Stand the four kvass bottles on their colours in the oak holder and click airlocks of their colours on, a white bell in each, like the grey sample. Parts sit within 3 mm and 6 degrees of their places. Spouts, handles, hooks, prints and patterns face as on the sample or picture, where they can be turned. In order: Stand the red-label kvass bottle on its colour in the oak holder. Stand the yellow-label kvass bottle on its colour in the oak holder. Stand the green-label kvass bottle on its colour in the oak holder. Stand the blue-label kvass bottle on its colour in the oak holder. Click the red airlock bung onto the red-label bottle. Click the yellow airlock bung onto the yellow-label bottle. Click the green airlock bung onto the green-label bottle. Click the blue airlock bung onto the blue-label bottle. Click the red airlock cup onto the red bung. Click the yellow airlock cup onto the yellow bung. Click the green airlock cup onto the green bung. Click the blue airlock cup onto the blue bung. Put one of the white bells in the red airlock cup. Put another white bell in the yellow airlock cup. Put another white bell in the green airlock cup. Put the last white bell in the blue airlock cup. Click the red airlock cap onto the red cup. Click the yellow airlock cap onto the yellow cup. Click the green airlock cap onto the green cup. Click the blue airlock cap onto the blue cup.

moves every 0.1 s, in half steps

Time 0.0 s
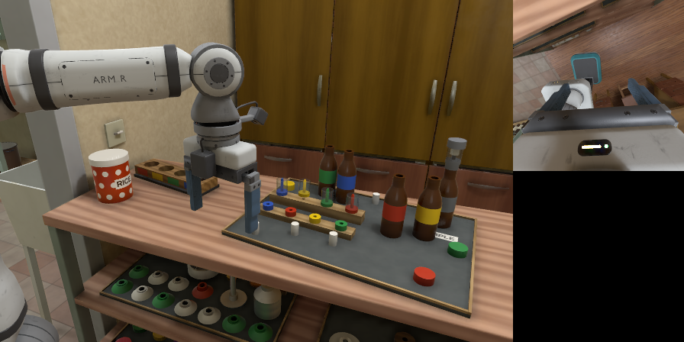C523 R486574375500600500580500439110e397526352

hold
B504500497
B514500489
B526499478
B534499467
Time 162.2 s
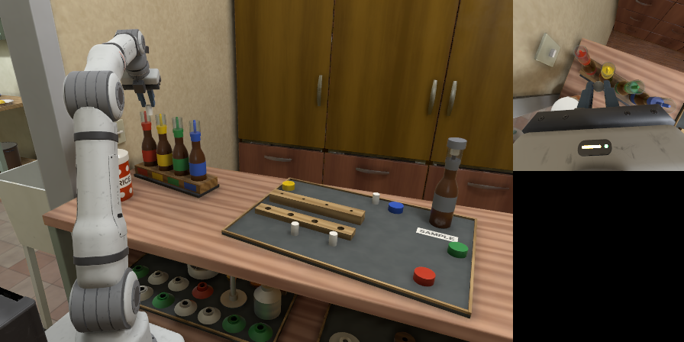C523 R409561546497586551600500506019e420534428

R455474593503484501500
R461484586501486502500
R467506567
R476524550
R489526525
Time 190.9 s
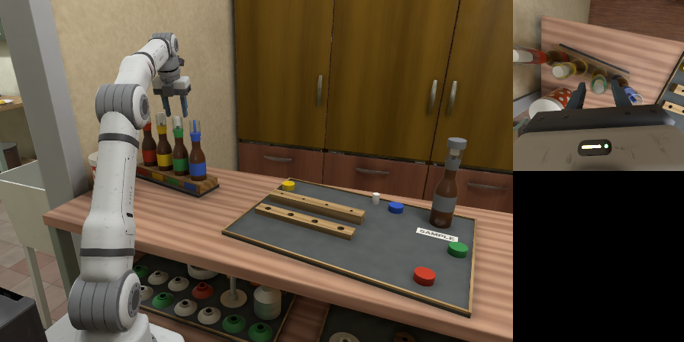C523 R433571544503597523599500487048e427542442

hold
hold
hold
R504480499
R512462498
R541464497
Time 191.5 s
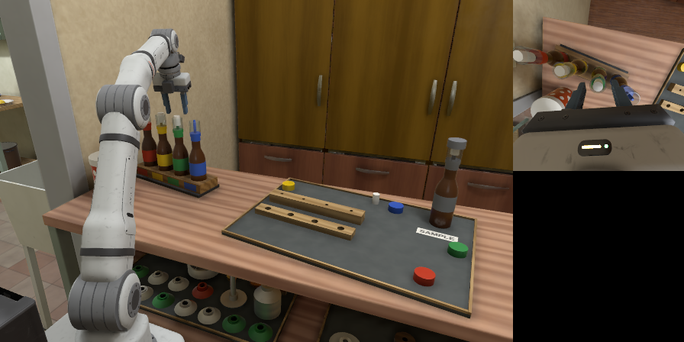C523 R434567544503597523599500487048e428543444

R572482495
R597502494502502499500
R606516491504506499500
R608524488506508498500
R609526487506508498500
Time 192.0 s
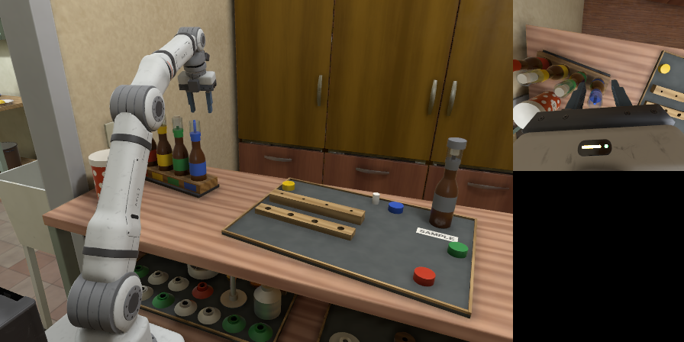C523 R457568542504597525599500484048e436542442

R609530487504508499500
R609530485504508499500
R608530482506508498500
R607530480506508498500
R606530478506508498500
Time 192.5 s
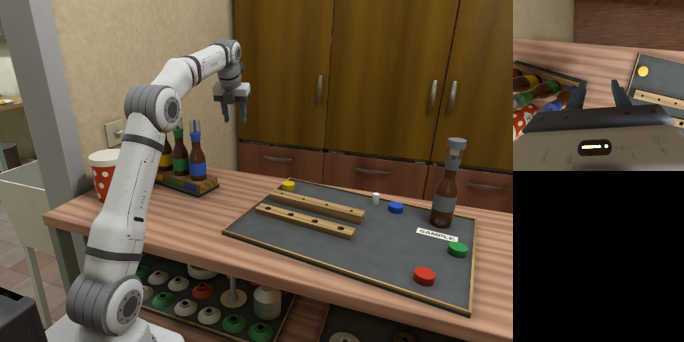C523 R482575538507596529597500477048e446542438

R607530480504508499500
R606530478504508499500
R608530475506508498500
R607530473505508496500
R605530472505508496500
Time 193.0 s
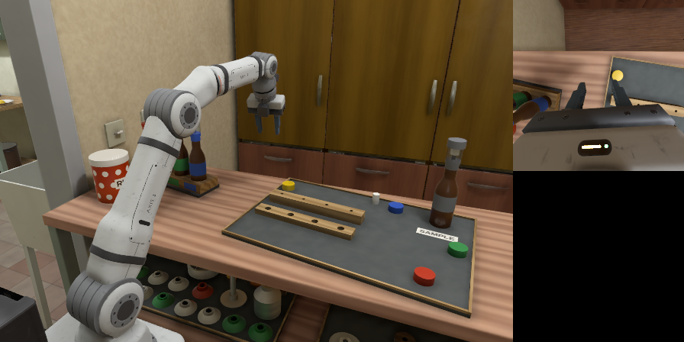C523 R513583532510594532595500470048e457544437

R605532472504508499500
R606532470504508499500
R605530468506508498500
R603528466505508496500
R602530465505508496500
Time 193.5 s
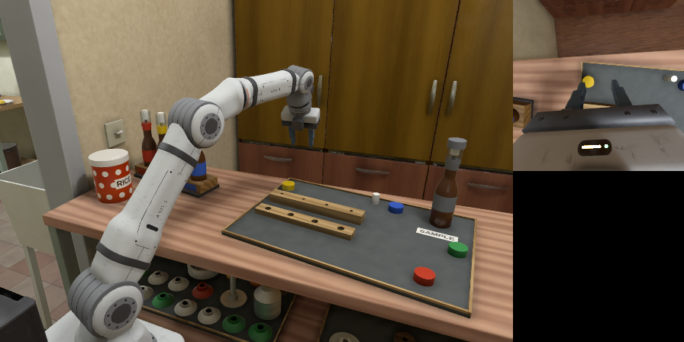C523 R539591524514593535593500464048e469550436

R604530464505508496500
R603530462504510499500
R602530458503508497500
R600530459505508496500
R600530457505508496500
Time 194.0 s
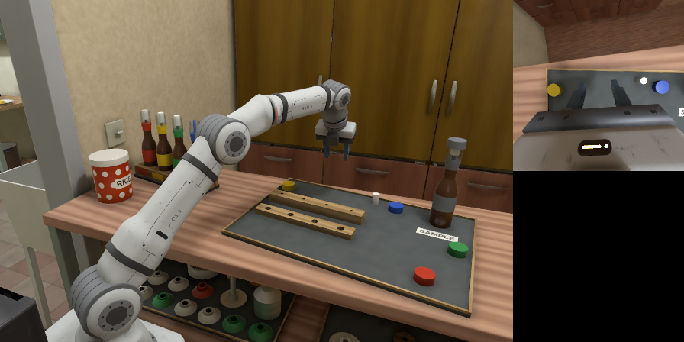C523 R566599514518591538590500457048e483559435

R599532455506508498500
R597536456504508499500
R589540458503508497500
R577544464503508497500
R555548474503506497500
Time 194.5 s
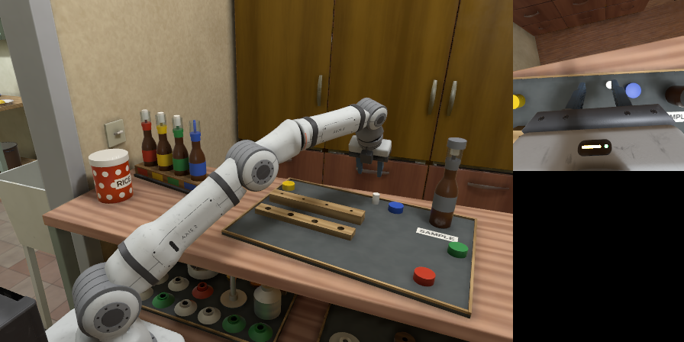C523 R588608505522589539588500452048e498574433

R536548482
R516538493
R505526496
R499514498
hold
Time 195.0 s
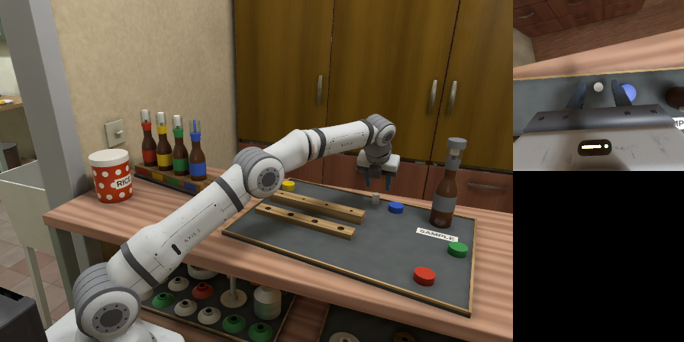C523 R594618501524589540587500450048e500576432

hold
hold
R498516501
R497532499
R497534499
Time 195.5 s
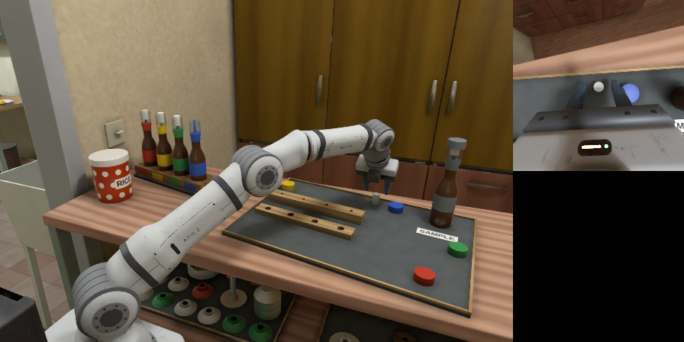C523 R594622501523589540587500450048e500575432

R499522498
hold
R500502500
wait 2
R500500500500500500467
hold
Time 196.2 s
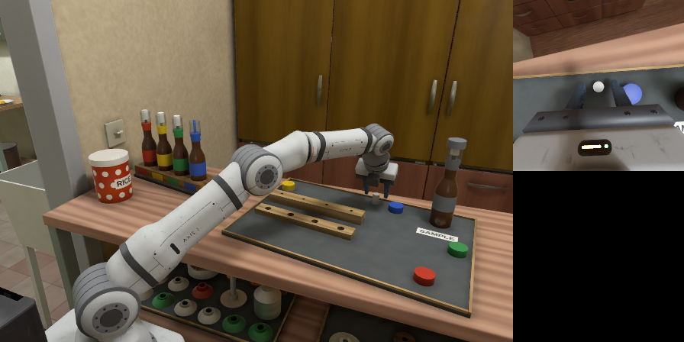C523 R594624501524589540587500450048e500575432

hold
hold
hold
hold
hold
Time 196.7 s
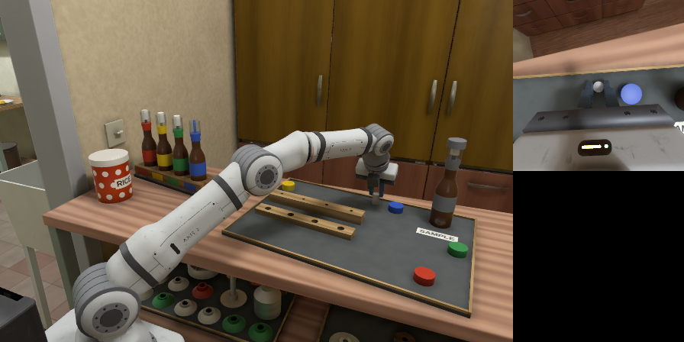C523 R594624501524589540587500450019e500575432

hold
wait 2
R497480499
R494458500
R478436505
R459430509
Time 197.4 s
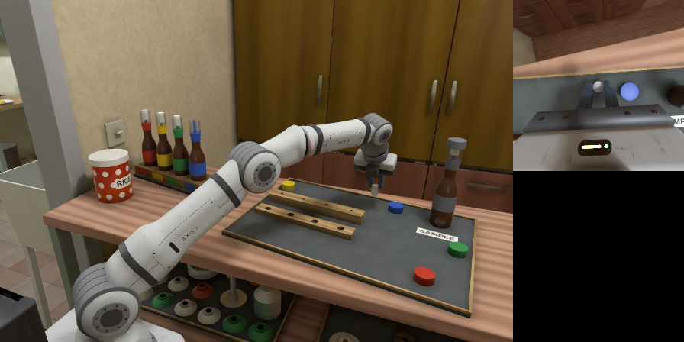C523 R591615502524589540587499450019e498573432

R435430515
R416436519500498500500
R404444521
R400452522
R399456520501498502500
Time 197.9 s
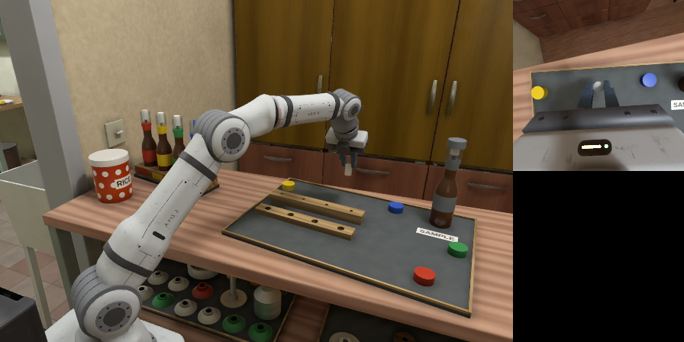C523 R569600507524588540587499451019e482554429

R398458523
R398458523498498501500
R398458523498498501500
R398458523
R397458521501498502500
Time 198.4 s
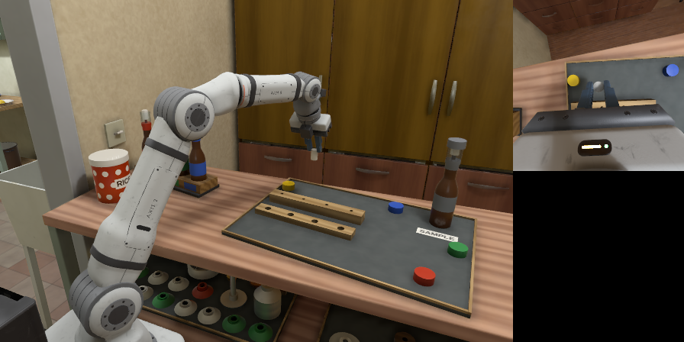C523 R542590513523589540588499452019e464542425

R397458521500496500500
R397458521
R398458523
R398458523501498502500
R400458522
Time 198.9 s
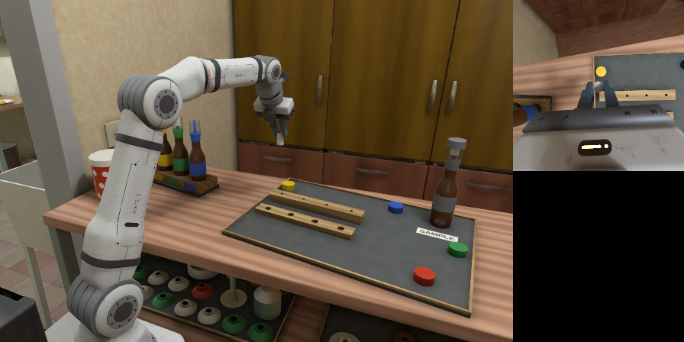C523 R516579518522588541589500453019e449534421

R400458522
R398458523498498501500
R396458523
R397458521500498500500
R397458521
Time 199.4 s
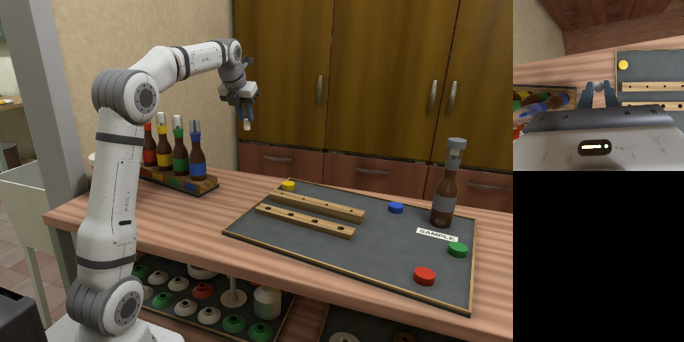C523 R490568524522589541589499454019e439531418

R397458521501496502500
R398458523
R398458523
R398462523500498500500
R402470522
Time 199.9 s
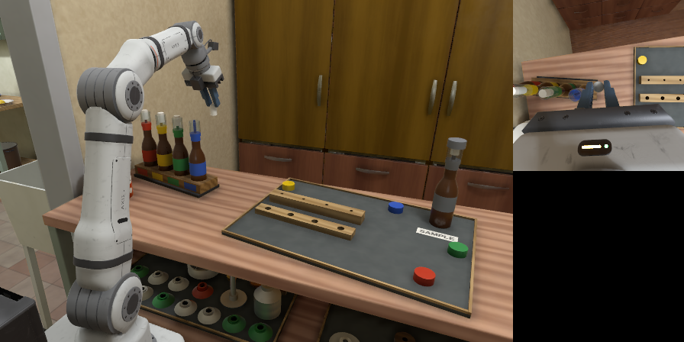C523 R463558530521589542590499456019e432531418

R410482521
R427504515501498502500
R449522510
R474528504
R490522501
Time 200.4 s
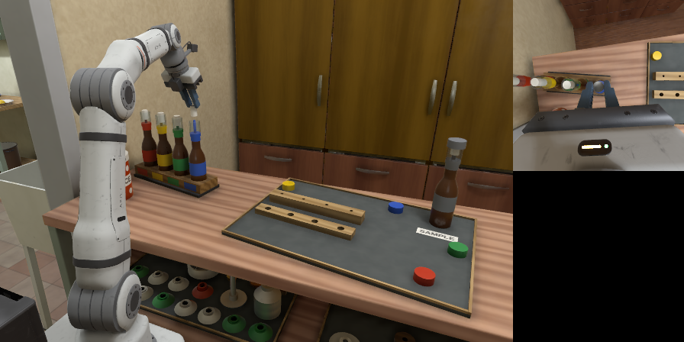C523 R450561533520589542590500457019e428531419

R498512501
R500504500
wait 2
R501502497
R501504496
R500508494
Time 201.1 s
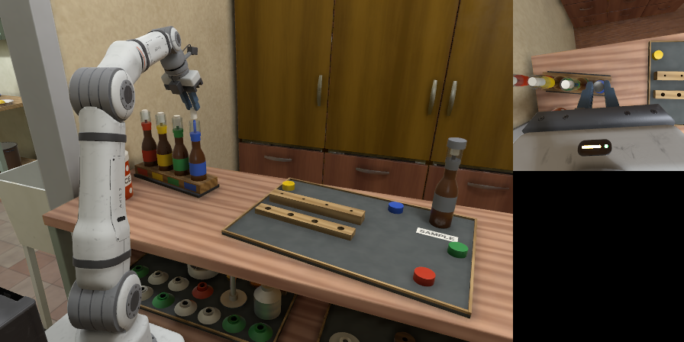C523 R449562532520589542590500457019e428531418

R501510496
R501512497
R500512500
R500510500
R500510500
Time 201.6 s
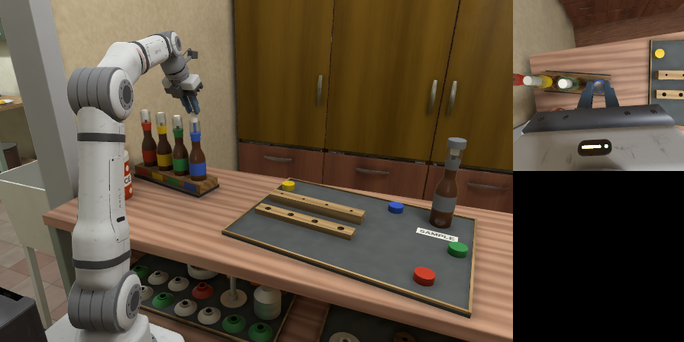C523 R450565532520589542590500457019e428530417

R500512500
R500512500
R499512498
R499512498
R500510500
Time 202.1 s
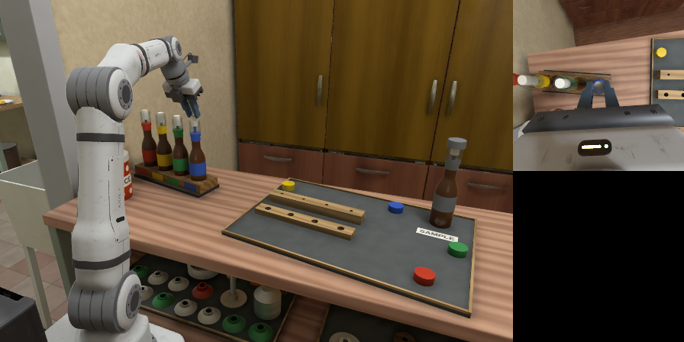C523 R450569532520589542590500457019e428530416

R500510500
R500510500
hold
hold
R500498500500500500528
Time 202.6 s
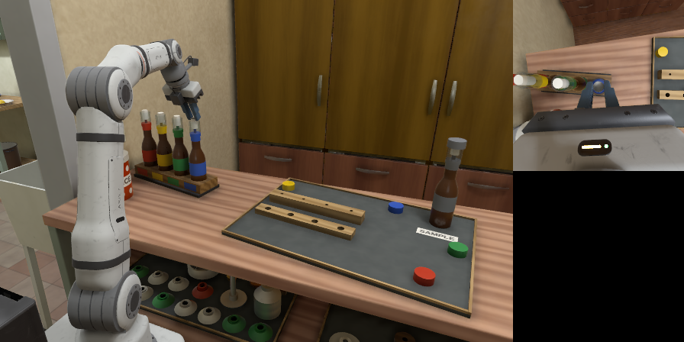C523 R450570532520589542590500457019e428530416

hold
hold
hold
hold
hold
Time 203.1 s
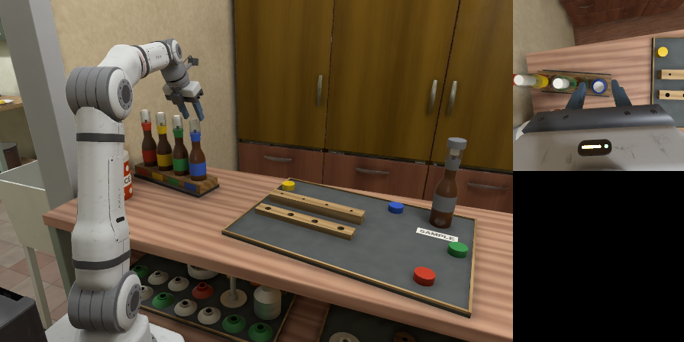C523 R450570532520589542590500457047e428530416

hold
hold
hold
R503480497500500500515
R511462490
R532464470
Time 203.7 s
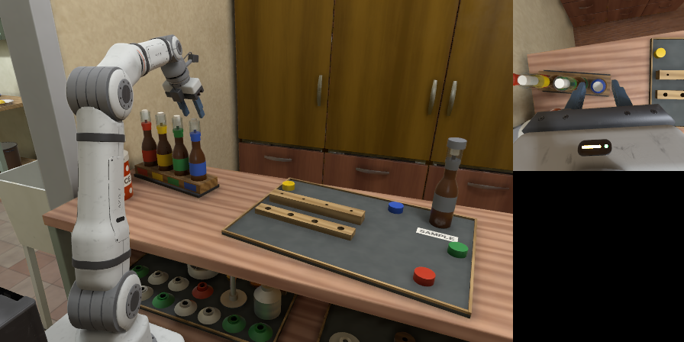C523 R450567531520589542590500457053e428530416

R558480452
R578500435
R585514426500502500500
R586526423
R587530425499502498500
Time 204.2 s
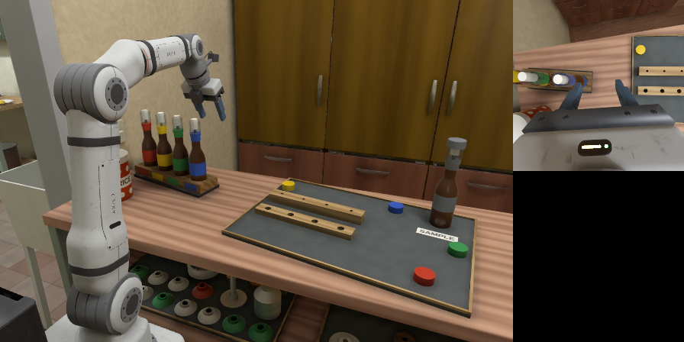C523 R469567515520589542590500456062e430527403

R587530425
R587530425499502498500
R587530425502502499500
R587530425
R587532425500502500500
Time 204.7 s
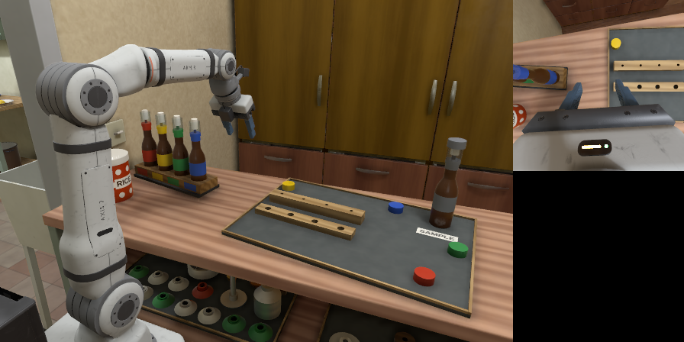C523 R491575496521588543590500456062e428526394

R587530425499502498500
R587530425499502498500
R587530425499502498500
R587532425
R589530425499504498500
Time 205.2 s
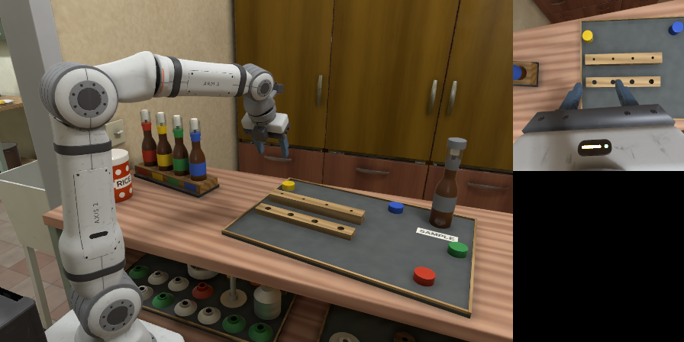C523 R513583477522588543589500455062e430526393

R588530423
R586532423
R587532425500502500500
R587532425
R587530425
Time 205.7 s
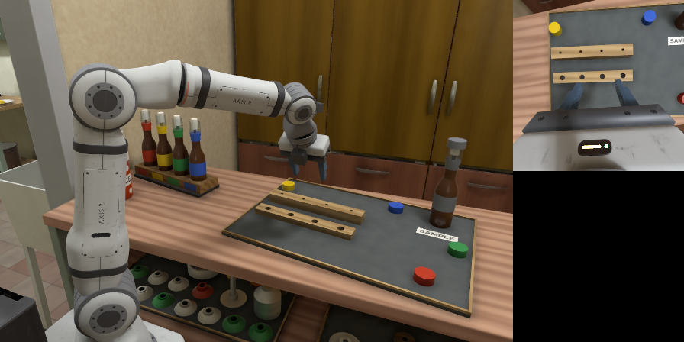C523 R536591457522588543588500453062e439527395

R587530425501502497500
R587532425
R587530425
R585530426500502500500
R585532426
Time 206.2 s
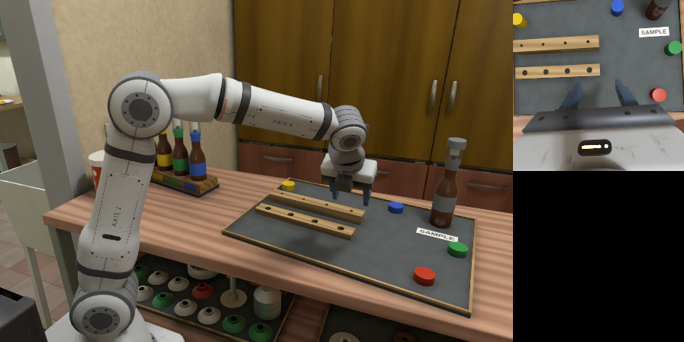C523 R558599438523587543588500452062e456531395

R585532424499504498500
R586532423
R587532425
R586536428500502500500
R577540433
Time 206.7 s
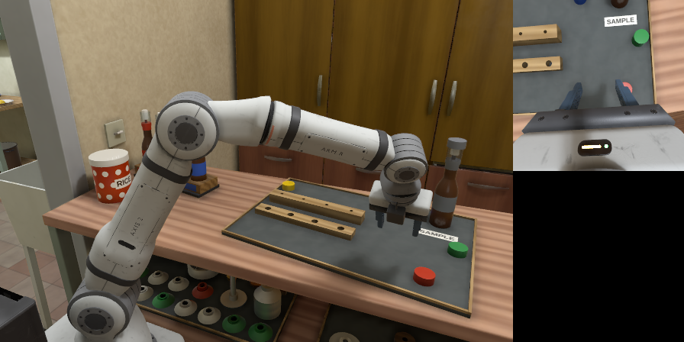C523 R580607419524587543587500451062e475540391

R567546440
R549548457501502497500
R533550472
R515540487
R505528496
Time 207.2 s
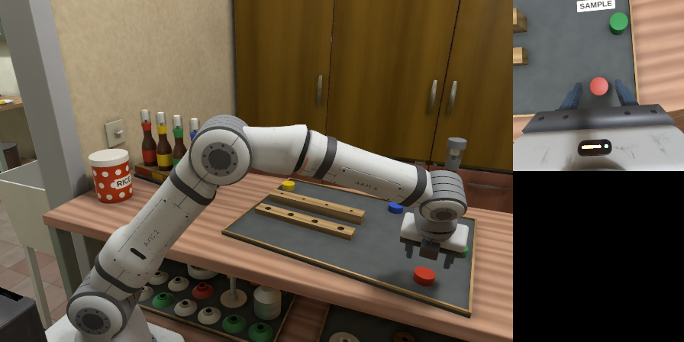C523 R592619409525587543587500450062e487548387

R500514500
hold
hold
hold
R498512501
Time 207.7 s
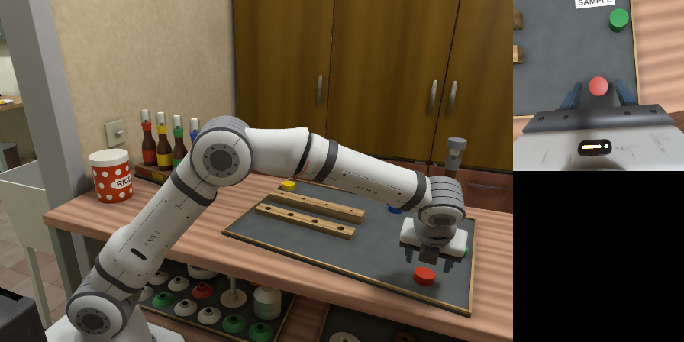C523 R592621409525587543587500450062e488548387

R498526501
R498536501
R498536501
R498528501
R500516500
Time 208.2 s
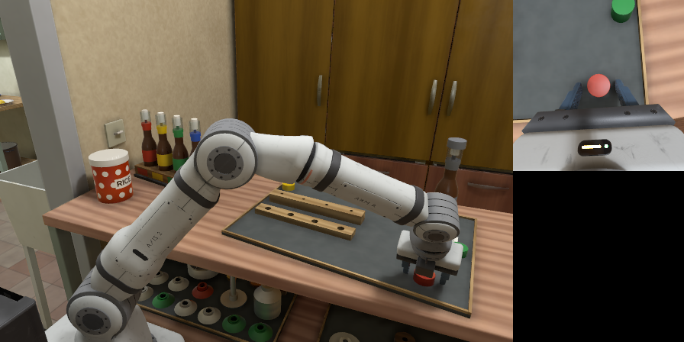C523 R591629409525587543587500450062e489549387

R500508500
hold
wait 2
R500498500500500500460
R500498500500500500460
R500498500500500500460
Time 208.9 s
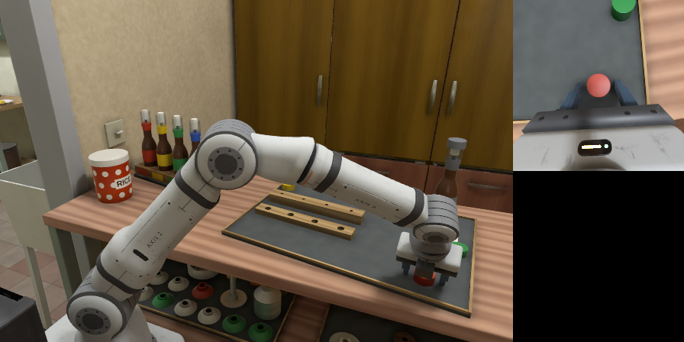C523 R591630409525587543587500450056e489549387

R499500498500500500460
R500500500500500500460
R500500500500500500490
R500500500500500500490
R500500500500500500490
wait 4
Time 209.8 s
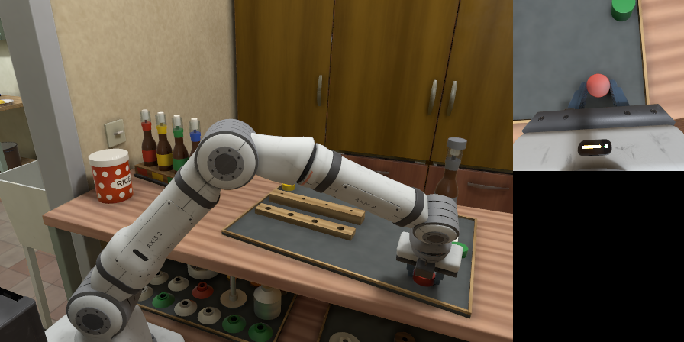C523 R591630409525587543587500450042e489549387

R498480501
R495458504
R478438516
R459434528
R436438544500496500500
